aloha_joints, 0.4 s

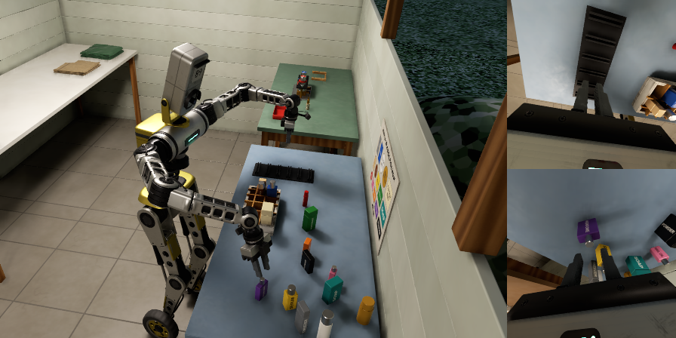R joints 105 47 -121 76 -88 58 -137, 592 -348 130, 33 -7 -94, 23 97 0, 34. L joints 110 82 -103 97 -86 96 29, 388 460 196, 0 0 -100, 25 -97 0, 13. Torso joints 464. Base. Camera 924 -1293 1189, -32 78 -54, 91 41 5
[1.920, 1.439, -1.805, 1.700, -1.508, 1.674, 0.513, 0.12, 1.827, 0.815, -2.108, 1.318, -1.542, 1.020, -2.397, 0.31, 0.464, 0.000, 0.000, 0.000]

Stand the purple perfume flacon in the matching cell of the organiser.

[1.920, 1.438, -1.806, 1.700, -1.508, 1.674, 0.513, 0.12, 1.825, 0.819, -2.109, 1.318, -1.552, 1.010, -2.404, 0.31, 0.464, 0.000, 0.000, 0.000]
